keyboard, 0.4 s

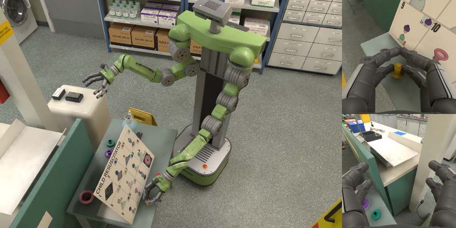R -442 1030 1128, -74 28 -62, -64 0 77, 108, tips 18 -62 146, 18 62 147, -18 62 147, -18 -62 147. L -117 1344 618, -65 52 -56, -65 0 76, 0, tips 19 8 146, 18 -5 146, -18 -15 146, -18 11 146. Base. Camera 1392, 0 74 67, 100 0 0

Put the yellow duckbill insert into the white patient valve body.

L> r24 w1
